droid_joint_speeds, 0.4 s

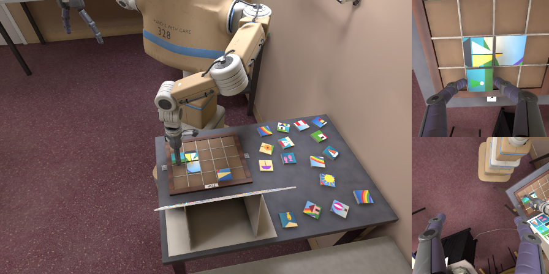R joints 154 16 -122 91 -83 59 61, 352 -211 434, 0 0 -100, 0 100 0, 126, tips 0 -74 146, 0 74 147. L joints 88 12 -113 84 -66 -1 21, 398 150 33, 0 0 -100, 79 62 0, 50, tips 0 33 146, 0 -33 147. Torso joints 533. Base. Camera 893 550 860, -58 -32 -75, -47 88 -1

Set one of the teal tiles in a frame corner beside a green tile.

[0.00, 0.00, 0.00, 0.00, 0.00, 0.00, 0.01, 0.00, 0.000, 0.000, 0.000, 0.000, 0.000, 0.000, 0.04, 0.67, 0.17, 0.72, -0.09, -0.13, 0.98, 0.46, 0.000, 0.018, 0.000, 0.000, -0.017, 0.000, 0.001, 0.000, 0.000, 0.000]
